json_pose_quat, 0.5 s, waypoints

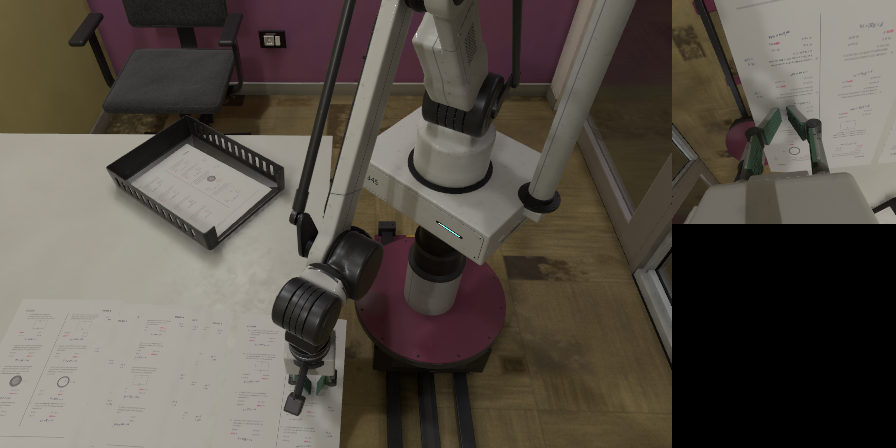R 599 145 763, 1 -1 -100, 68 -73 1, 11. Base. Camera 826 453 1623, -45 -48 -75, -71 70 -2
{"arm": {"position": [0.599, 0.145, 0.763], "rotation": [0.006, 0.931, 0.365, 0.004], "gripper": 0.011}, "base": [0.000, 0.000, 0.000]}

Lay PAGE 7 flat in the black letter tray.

{"arm": {"position": [0.576, 0.168, 0.770], "rotation": [0.148, 0.918, 0.363, 0.061], "gripper": 0.083}}
